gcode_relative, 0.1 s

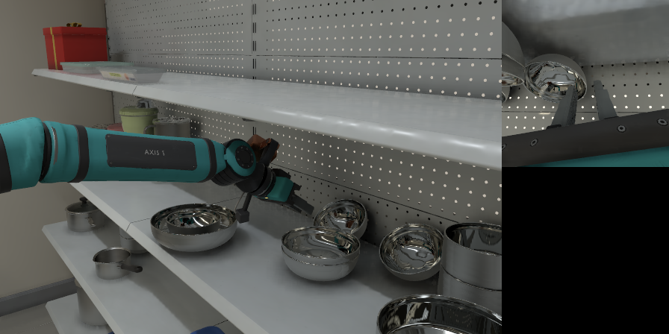R 691 13 77, 81 -12 -58, 2 98 -17, 26. Camera 25 -695 430, 57 78 -26, 81 -59 0

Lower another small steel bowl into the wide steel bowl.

G91 G1 X8.1 Y-1.6 Z-4.6 A-0.6 B-0.7 C0.1 S26.2
